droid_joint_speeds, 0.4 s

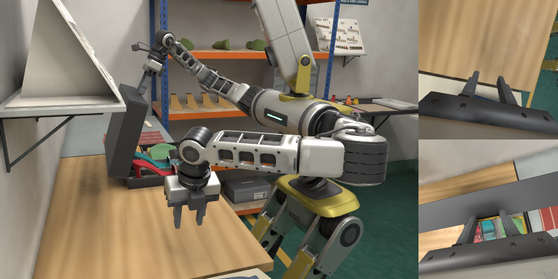R joints 133 83 -94 101 -89 102 23, 406 -457 318, 45 -5 -89, -11 -99 0, 50. L joints 102 50 -102 97 -69 76 -52, 460 184 122, -3 -29 -96, -99 11 0, 41. Torso joints 342. Base. Camera 710 824 531, -40 -87 -30, -91 41 2

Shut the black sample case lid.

[0.12, 0.56, 0.06, 0.65, 0.16, 0.39, 0.14, 0.64, 0.02, 0.00, 0.01, 0.00, 0.01, 0.02, 0.00, 0.63, -0.009, 0.000, 0.000, 0.000]
